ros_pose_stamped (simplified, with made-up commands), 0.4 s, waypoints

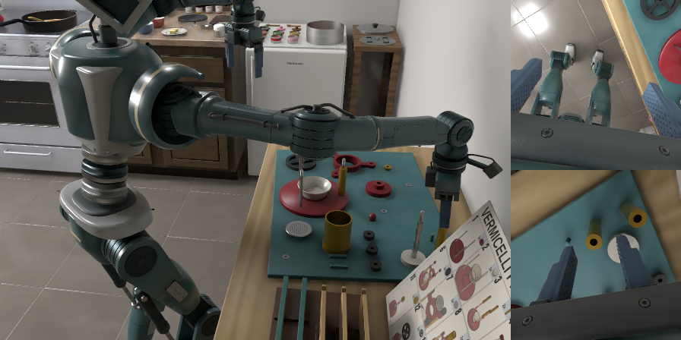R 430 -670 978, 4 -9 -99, -89 -46 0, 44. L 416 -16 1160, 0 0 -100, 0 -100 0, 110. Base. Camera -459 -1047 1608, 57 65 -50, 74 -67 -1
right_pose: {position: {x: 0.4297, y: -0.6702, z: 0.9776}, orientation: {x: 0.852, y: -0.521, z: 0.043, w: 0.028}}
right_gripper: {position: 0.0437}
left_pose: {position: {x: 0.4161, y: -0.0163, z: 1.1603}, orientation: {x: -1.000, y: 0.000, z: -0.001, w: 0.000}}
left_gripper: {position: 0.1100}
base: {forward: 0.0000, left: 0.0000, turn_left: 0.000}

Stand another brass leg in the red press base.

right_pose: {position: {x: 0.4339, y: -0.6715, z: 0.9328}, orientation: {x: 0.853, y: -0.520, z: 0.045, w: 0.029}}
left_pose: {position: {x: 0.4161, y: -0.0161, z: 1.1603}, orientation: {x: -1.000, y: 0.000, z: 0.000, w: 0.000}}
base: {forward: -0.0001, left: 0.0001, turn_left: 0.000}
